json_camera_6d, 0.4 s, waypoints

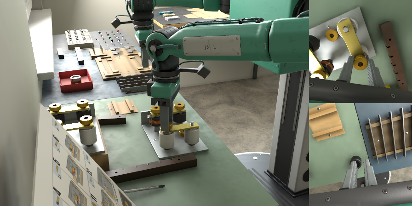R -33 -140 1215, 4 91 41, -18 -40 90, 15. L 31 52 891, 3 91 42, -28 41 -87, 28. Base. Camera 504, -3 -91 -42
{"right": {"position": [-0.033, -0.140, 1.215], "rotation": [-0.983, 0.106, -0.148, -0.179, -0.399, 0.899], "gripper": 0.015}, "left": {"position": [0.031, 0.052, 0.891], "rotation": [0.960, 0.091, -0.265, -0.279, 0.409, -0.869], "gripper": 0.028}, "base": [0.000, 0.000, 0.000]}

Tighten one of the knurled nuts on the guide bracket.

{"right": {"position": [-0.033, -0.140, 1.215], "rotation": [-0.983, 0.106, -0.148, -0.179, -0.400, 0.899], "gripper": 0.015}, "left": {"position": [0.031, 0.051, 0.892], "rotation": [0.975, 0.066, -0.214, -0.222, 0.414, -0.883], "gripper": 0.021}, "base": [0.000, 0.000, 0.000]}
